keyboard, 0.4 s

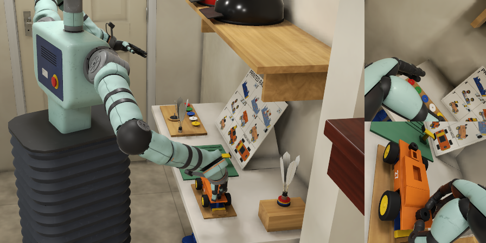R 148 894 1349, 0 100 -1, 49 1 87, 12, tips 15 22 90, 14 57 91, 6 37 57. L -168 642 2087, 80 26 -54, -45 -34 -83, 81, tips 13 10 103, 18 -89 104, 3 -89 105. Base. Camera 1747, 1 42 91, 100 -3 0

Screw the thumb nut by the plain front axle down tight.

R> a1 r1 w2 i1 q47 middle 0 -1 3 L> a1
